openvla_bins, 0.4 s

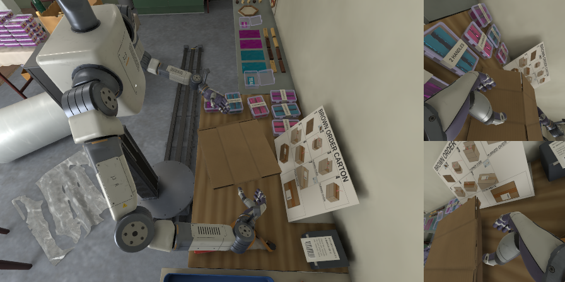R 153 205 832, -19 -56 80, 91 19 36, 70, tips 15 4 125, 21 89 125, 4 90 125, -12 90 121, -27 90 109. L 50 -177 1096, 22 82 -54, -87 -8 -48, 69, tips 15 -5 124, 21 -89 125, 4 -89 125, -13 -90 122, -28 -92 108. Base. Camera 1719, -5 -56 -82

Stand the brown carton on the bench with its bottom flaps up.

128 128 130 126 139 113 189 128 128 128 128 128 128 128 128 128 128 128 128 128 128 128 123 128 132 130 141 115 185 128 128 128 128 128 128 128 128 128 128 128 128 128 128 128 128 128 128
